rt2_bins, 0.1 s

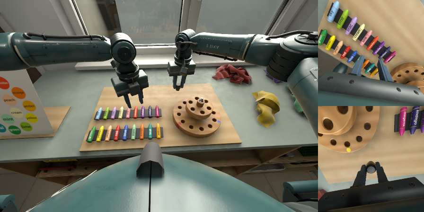R 568 -123 90, 0 1 -100, -11 99 1, 27. L 434 74 121, 0 -1 -100, 43 -90 0, 39. Base. Head -3 49. Camera 107 -4 466, 66 -3 -75, -5 -100 0

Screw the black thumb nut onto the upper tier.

0 114 122 139 128 127 137 214 128 128 128 128 128 128 164 128 128 128 128 128
